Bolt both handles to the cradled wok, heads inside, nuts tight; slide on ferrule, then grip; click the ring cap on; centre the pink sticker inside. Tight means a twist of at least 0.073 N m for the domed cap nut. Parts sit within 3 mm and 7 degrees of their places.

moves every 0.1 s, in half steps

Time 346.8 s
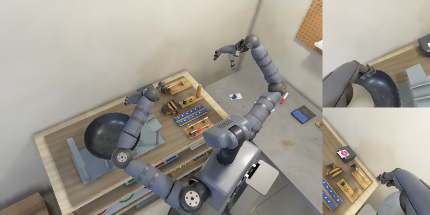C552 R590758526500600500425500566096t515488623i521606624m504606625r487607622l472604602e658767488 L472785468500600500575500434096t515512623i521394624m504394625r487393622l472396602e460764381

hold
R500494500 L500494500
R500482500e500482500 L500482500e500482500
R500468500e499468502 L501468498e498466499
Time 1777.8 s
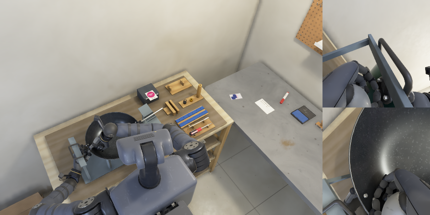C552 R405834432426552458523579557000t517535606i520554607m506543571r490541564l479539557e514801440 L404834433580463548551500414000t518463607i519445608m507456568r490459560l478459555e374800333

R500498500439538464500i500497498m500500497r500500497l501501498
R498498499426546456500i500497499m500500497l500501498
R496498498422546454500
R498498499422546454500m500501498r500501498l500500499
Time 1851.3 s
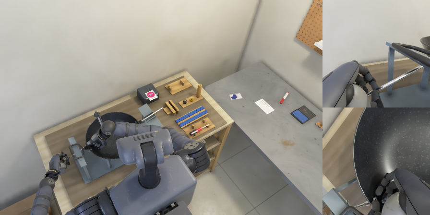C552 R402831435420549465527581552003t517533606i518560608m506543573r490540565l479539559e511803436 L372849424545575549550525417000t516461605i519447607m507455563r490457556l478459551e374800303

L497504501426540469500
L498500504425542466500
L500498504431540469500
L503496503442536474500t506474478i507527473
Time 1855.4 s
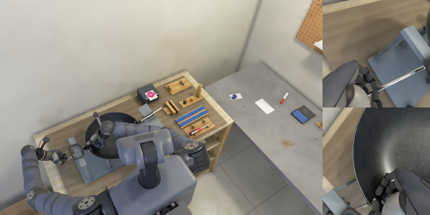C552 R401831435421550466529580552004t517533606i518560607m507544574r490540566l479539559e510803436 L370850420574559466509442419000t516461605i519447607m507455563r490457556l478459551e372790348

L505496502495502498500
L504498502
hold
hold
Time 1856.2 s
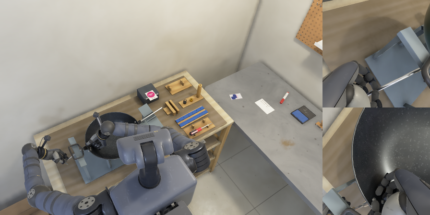C552 R401831435421550466529580552004t517533606i518560607m507544574r490540566l479539559e510803436 L372849420574557464508440421000t516461605i519447607m507455563r490457556l478459551e372790349

L504496502
Rl500500501 L504496502
L504498502e496494500
hold
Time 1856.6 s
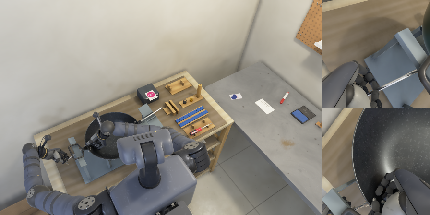C552 R401831435421550466529580552004t517533606i518560607m507544574r490540566l479539560e510803436 L372849420574557464508440421000t516461605i519447607m507455563r490457556l478459551e372789349

L502498501t507474479
L503498499
hold
R501500498
hold
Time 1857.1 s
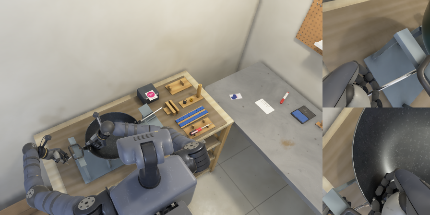C552 R401831435421550466528580552004t517533606i518560607m507544574r490540566l479539560e510803436 L372849420574557464508440421000t517461605i519447607m507455563r490457556l478459551e371789348

hold
hold
hold
Rt501500500
R502502501
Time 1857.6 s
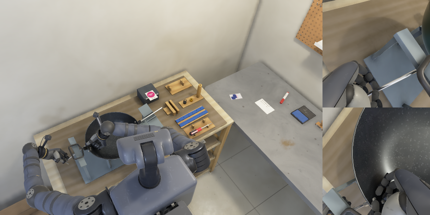C552 R401831435421550466528580552004t518533606i518560607m507544574r490540566l479539560e510803436 L373849420574557464508440421000t517461605i519447607m507455563r490457556l478459551e371789348

hold
R500500500
hold
Rt499500500
hold
L502498501
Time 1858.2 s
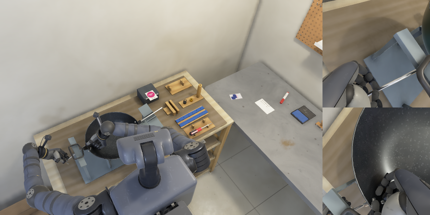C552 R401831435421550466529580552003t517533606i518560607m507544574r490540566l479539560e510803436 L373849420574557464508440421000t517461605i519447607m507455563r490457556l478459551e372789348

hold
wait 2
R499502497499500502500t500500501
hold
hold
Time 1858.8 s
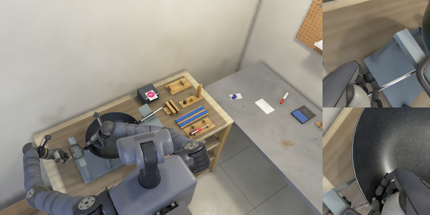C552 R401831435420549466528581552003t517534606i518560607m507544574r490540566l479539560e511804436 L373849420574557464508440421000t517461605i519447607m507455563r490457556l478459551e371789348

R498502499499500502500t500499501
R498502499499498502500
R498502499499498502500
Ri500500501
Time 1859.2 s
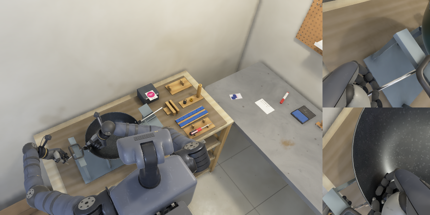C552 R401831435420548465526581552003t517534606i518560607m507544574r490540566l479539560e511804436 L373849420574557464508440421000t517461605i519447607m507455563r490457556l478459551e371789348

hold
R499500497t500499501i500501501
Rt500503501i500497501
Rt500504500i500495500
Rt500504500
Rt500499500i501495500
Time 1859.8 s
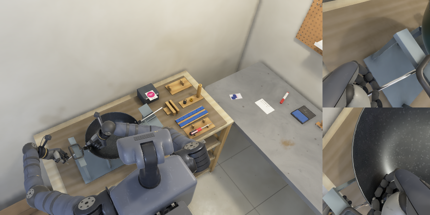C552 R401831435420548465526582552000t518536607i519556608m507544574r490540566l479539560e511804436 L373849420574557464508440421000t517461605i519447607m507455563r490457556l478459551e371789348

Ri501495500 L502500501
R498502499t500499500i500500499
Rt500503498i500499499m500500499r500500499l500500499
Rt500505497i500498498m500500497r500500497l501500497
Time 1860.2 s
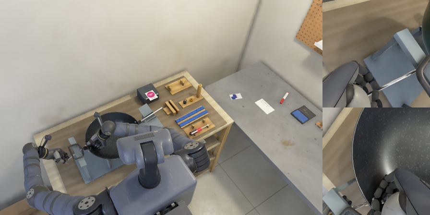C552 R401831435420548465526582552000t518535606i519554607m507544574r490540566l479539560e511804436 L373849420574557464508440421000t517461605i519447607m507455563r490457556l478459551e372789348

hold
Rt501505498i501496499m500500497r500500497l501500497
Rm500500497r500500497l501500497
Rm500500497
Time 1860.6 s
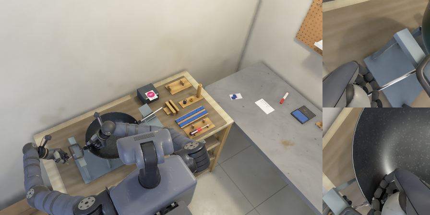C552 R401831435420548465526581552000t518535606i519554607m507544570r490540562l479539556e511804436 L373849420574557464508440421000t517461605i519447607m507455563r490457556l478459551e372789348

Rt500505498m500500497r500500497l500500498
hold
Ri500496498m500500497r500501497l500500498
R498500499498502499500 L502498501502500501500
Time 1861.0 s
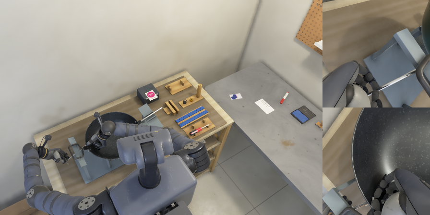C552 R401831435420548465526581552000t518535606i519554608m507544566r490540559l479539553e511804436 L373849420574557464508440421000t517461605i519447607m507455563r490457556l478459551e372789348

R499500497487508494500m500500497r500501498l500501498 L502498501513494506500
R497500497476514489500e482492501 L503498499524486511500
R497500497471516487500 L503498497529482513500
R498500495469516486500m500501499r499501499l500501499 L503498497531482514500
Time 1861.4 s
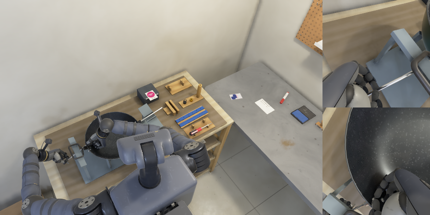C552 R401831435420548465536586537000t517535606i519554608m507544564r490541557l479540552e508803435 L373849421572566479519453414000t517461605i519447607m507455563r490457556l478459551e369791336

R497500497469516486500 L503498499531482514500
R499500497469518486500 L503498499532482512500
R499500497469518486500r500502499l500501500 L503498499532482512500
R499500497468518488500 L503498499529482513500
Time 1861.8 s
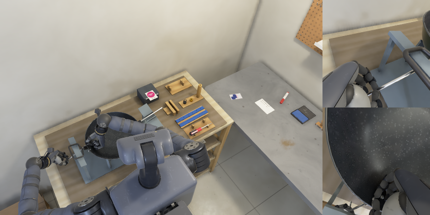C552 R401831434420549464548587512000t517535606i519554608m507545563r490542556l478541551e504802434 L373849421566575505534476409000t517461605i519447607m507455563r490457556l478459551e368793321

R499500497468518488500 L503498499529482513500
R499502497473516488500 L503498499531484514500
R498502499482510492500 L503498499531484514500e505500454
L503500499531482514500
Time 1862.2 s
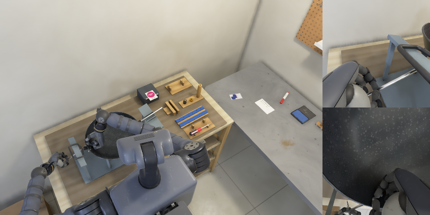C552 R401830434420548464555583490000t517535606i519554608m507545563r490543556l478542551e500801433 L372849422556578529547500411000t517461605i519447607m507455563r490457556l478459551e369794310

L503500499531482514500
R499502497 L504500500531482514500
L504500502532482512500
L505498502532484512500
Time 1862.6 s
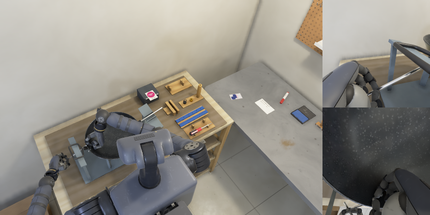C552 R401830434420548464555583489000t517535606i519554607m507545563r490543556l478542551e500801432 L372849423543573553557524421000t517461605i519447607m507455563r490457556l478459551e372797302

L506498501531484514500
L504498500531482514500
L504500500531482514500
L504500500531482514500
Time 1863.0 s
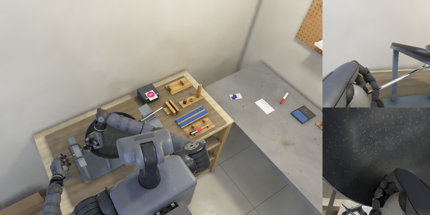C552 R401830434420548464555583489000t517535606i519554607m507545563r490543556l478542551e500801433 L372849423528563573562546436000t517461605i519447607m507455563r490457556l478459551e387811297

L504502502531482514500
L504502502532482512500
L504502502531482514500
L504502500527482512500
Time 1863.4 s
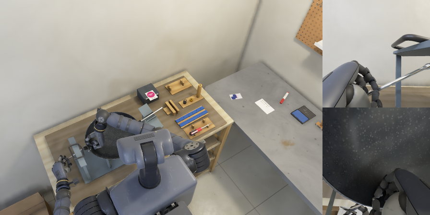C552 R401830434420548464555583489000t517535606i519554607m507545563r490543556l478542551e500801433 L371849424511546588563565458000t517461605i519447607m507455563r490457556l478459551e398820298

L504500500518488508500
L504500502507496503500
hold
hold
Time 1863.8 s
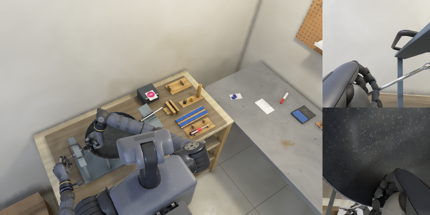C552 R401830434420548464555583489000t517535606i519554607m507545563r490543556l478542551e500801432 L371848424505540592563570466000t517461605i519447607m507455563r490457556l478459551e401822299

Rt502504499i501497499
R498502499t500501500i500499500
Rt500499500i500501500
Rt500498500i500502500
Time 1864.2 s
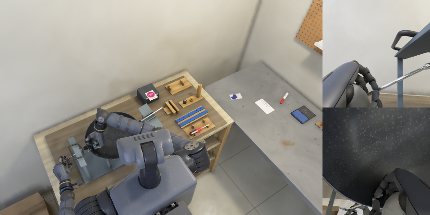C552 R401830434420548464555583489000t517535606i519554607m507545563r490543556l478542551e500801433 L371848424505540592563570466000t517461605i519447607m507455563r490457556l478459551e401822299

Rt500496501i499504500
Rt500496500 L502500501
hold
Rt500497501i500503501
Ri499503501 L502500501498502499500
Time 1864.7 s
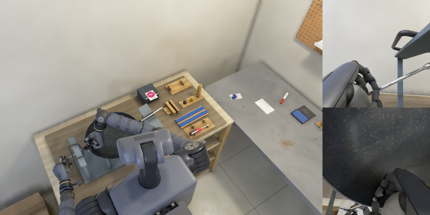C552 R401831434420548464555583489004t517531606i519557606m507545563r490543556l478542551e500801432 L371848424505539592563570466000t517461605i519447607m507455563r490457556l478459551e401822299

R500500500 L502500501487508494500
R500500500502498501500 L502498501476514489500
R500500500513492506500t500502501i499503502m499499511r500497510l501497509 L502498501471518487500
R500500500524486511500t501501500i500501500l501497508 L502498501469518486500
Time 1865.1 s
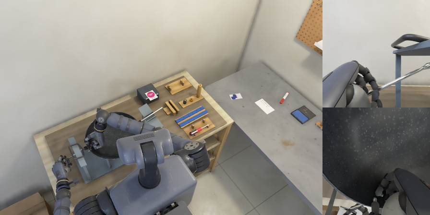C552 R401830434420548464554584494005t517531606i518559607m507544565r490542558l478541553e501801433 L371849424516551584564560451000t517461605i519447607m507455563r490457556l478459551e396818297

R500502500529484513500t501503499i501497499m500499506r500498506l501499504 L502496501469518486500
R501502498531482514500t501503498m500500497r500500497l501501498 L501496503471518487500t507474480i508527472
R500502500531482514500m500500497r500500497 L501496503471518487500
R500500500531484514500m500500497r500500497l501500498e519500511 L501498503471518487500
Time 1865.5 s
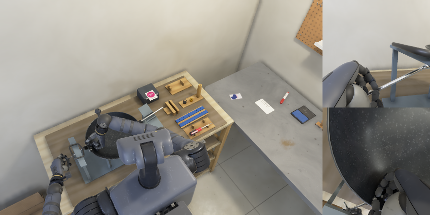C552 R401831434420548464544588519000t518535605i519556606m506543569r490540562l479540556e505803434 L372849423532566568561540432000t517461605i519447607m507455563r490457556l478459551e383808298

R500500500529484513500t499499502i498505502m500500502r500501503l500500503 L501496503471518487500
R498500499529482513500t499498502i498506503 L498498499469518486500e425406541
R498502499529482513500i498506503 L496498498469516486500e448430538
R498502499529484513500i499505502m500500502r500500502l500500501 L496498498468516488500
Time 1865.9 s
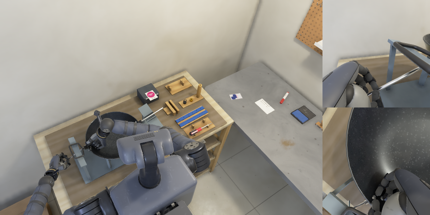C552 R401831435420548464531584543002t518534606i518560607m506543571r490541564l479540558e510803436 L373849423547575546554517418000t517461605i519447607m507455563r490457556l478459551e367790306

R500502500518490508500t500498501m500500502l500499501 L497498501469518486500
R498502499m500500502r500499501 L499498502471518487500
Rt500499501m500500502 L497498501471518487500
Ri499502502 L499498502471518487500
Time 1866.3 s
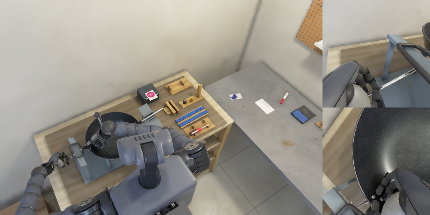C552 R401831435420548465526582552004t518533606i518562608m506543573r490540566l478539560e511804436 L373849422559578522543492410000t517461605i519447607m507455563r490457556l478459551e366789313

L499498502471518487500
Ri499501502 L499500502471518487500
L499500502469518486500
Ri499500501 L499500502469516486500
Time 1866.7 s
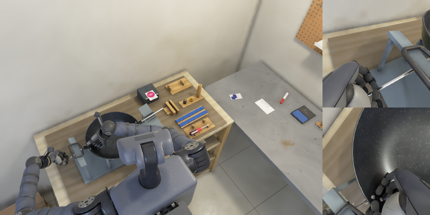C552 R401831435420548465526582552005t518533607i518562608m506543574r490540566l478539560e512804436 L373849421568573496529468410000t517461605i519447607m507455563r490457556l478459551e365789325

L498500504471516487500
L499500502471518487500
R496502498 L499500502471518487500
Ri500500501 L499500502473516488500
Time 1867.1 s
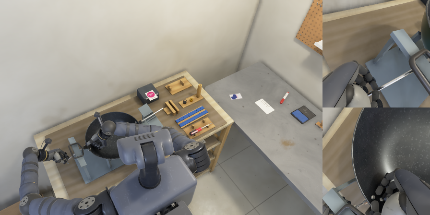C552 R401831435420548465526582552004t518533607i518562608m506543574r490540566l478539560e512804436 L373849421574562472513447416000t517461605i519447607m507455563r490457556l478459551e368788341

R495502498 L502500501482510492500
Rt500501500
Rt499501500 L502500501499502502500
Ri499500501
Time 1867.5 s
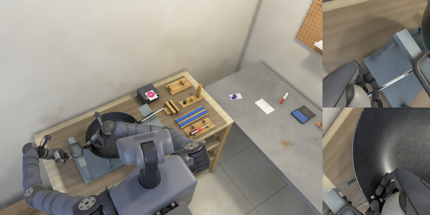C552 R401831435420548465526582552004t518533607i518561608m506543574r490540566l478539560e511804436 L373848420574557464508440421000t517461605i519447607m507455563r490457556l478459551e370787348

R497502497i499500500
hold
R497502497501500498500
R497500497502502495500
Rt501499500
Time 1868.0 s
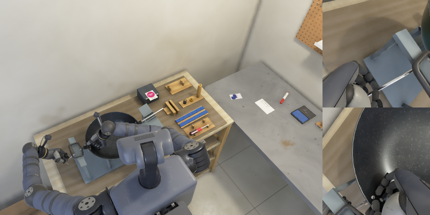C552 R401831435420550466528581552003t517534606i518561608m506543574r490540566l478539560e511803436 L373848420574557464508440421000t517461605i519447607m507455563r490457556l478459551e370787348

hold
hold
R501500498 L501502503502502501500
R504498502i500500501 L499502506503504499500
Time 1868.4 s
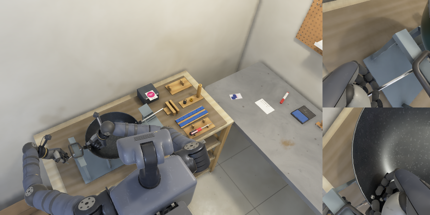C552 R401831435421550466529580552003t518534606i518561608m506543574r490540566l478539560e510803436 L373848421574557463506440420000t517461605i519447607m507455563r490457556l478459551e370787349

R502498505501502503500 L499500508503506499500
R498498510503506503500i500499500 L499500508504506502500
R498500505 L499500508504506502500
R497502501 L498500505
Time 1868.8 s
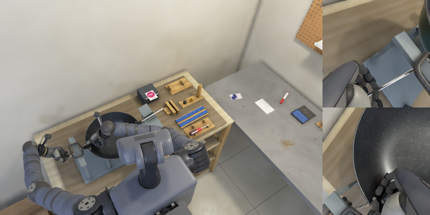C552 R401831436419550469529580553004t518533606i518560608m506543574r490540566l478539560e511803436 L372848422572558462503442419000t518461605i519447607m507455563r490457556l478459551e372786353

R496502498i500500499 L498500505502504501500
L498502505502506501500
hold
L499500502
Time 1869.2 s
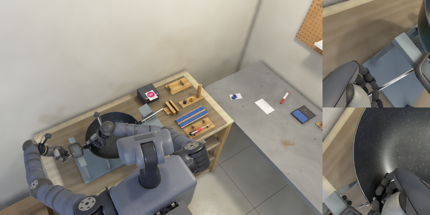C552 R401831436419549469529580552003t518533606i518561607m506543574r490540566l478539560e510803436 L372849423571558460501443418000t518461605i519447607m507455563r490457556l478459551e374786356

Rt499500501
hold
hold
R498502499499500502500
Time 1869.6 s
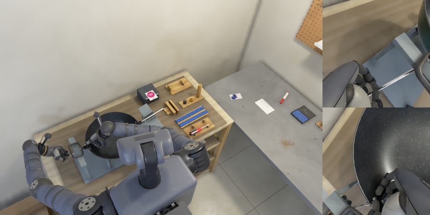C552 R401831436419549469529580552003t517534606i518561607m506543574r490540566l478539560e510803436 L371849423571558460501443418000t518461605i519447607m507455563r490457556l478459551e374786356

hold
R501502498499498502500
hold
hold
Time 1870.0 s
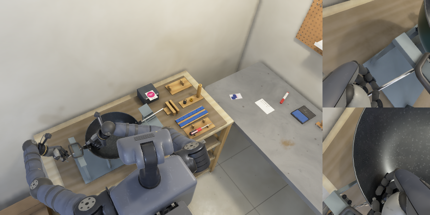C552 R401831436419548468527581552003t517534606i518561607m506543574r490540566l478539560e511804436 L371849423571558460501443418000t518461605i519447607m507455563r490457556l478459551e374786356

R498500499
Rt500499501
R498500499499500502500
hold
Ri500500501
hold
Rt501499501
hold
Rt500503500i500496500
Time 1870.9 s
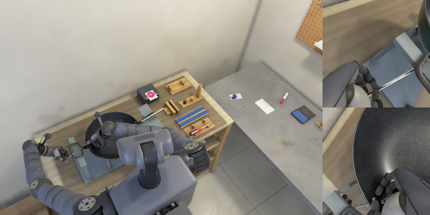C552 R401831436418547468527581552003t518533607i518560608m506543574r490540566l478539560e511804436 L371849423571558460501443418000t518461605i519447607m507455563r490457556l478459551e374786356

Rt500504500i500495500
R496502498t500504500
Rt500498499i501495500
R498502499i500495500
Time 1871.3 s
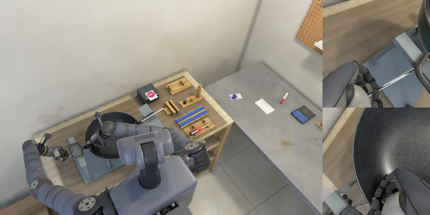C552 R400831436418547468527581552000t518535606i519554607m506543574r490540566l478539560e511804436 L371849423571558460501443418000t518461605i519447607m507455563r490457556l478459551e374786356

Rt500498500 Lt506474481
Rt500501499i500500499
Rt500505498i500498498m500500497r500500497l501501498
hold
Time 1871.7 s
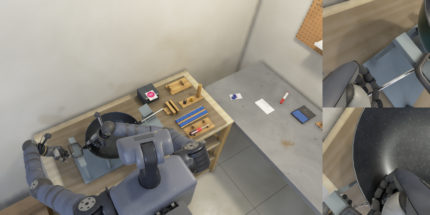C552 R400831436418547468527581552000t517535606i519554607m506543573r490540564l479540558e511804436 L371849423571558460501443418000t517461605i519447607m507455563r490457556l478459551e374786356

Ri501496499m500500497r500500497l501500497
Rm500500497r500500497l500500498
Rm500500497l500500498
Rt501504498m500500497r500500497l500500498
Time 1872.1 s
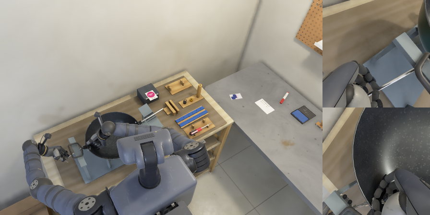C552 R400831436418547468527581552000t517535606i520553607m506543569r490540561l479540556e511804436 L371849423571558460501443418000t517461605i519447607m507455563r490457556l478459551e374786356

Rm500500497r500500497l501501498
hold
R498500499498500499500m500500497r500501497l500501498 L502500501504500502500
R499500497486506496500 L504498502513494506500
